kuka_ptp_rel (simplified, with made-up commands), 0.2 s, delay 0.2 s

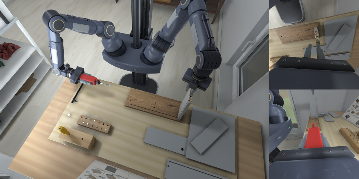R joints 17 46 -21 103 56 89 19, 401 -180 136, -1 98 -19, 100 1 2, 42. L joints -5 9 -27 84 -14 81 144, 402 412 312, -1 -1 -100, 27 96 -2, 18. Torso joints 559. Base. Camera 856 279 988, -48 -17 -86, -30 95 -2

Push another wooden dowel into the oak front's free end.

R: GRIP(31.9)
L: PTP_REL {A1 -0.21, A2 0.35, A3 1.29, A4 -0.21, A5 0.21, A6 0.43, A7 -6.52}
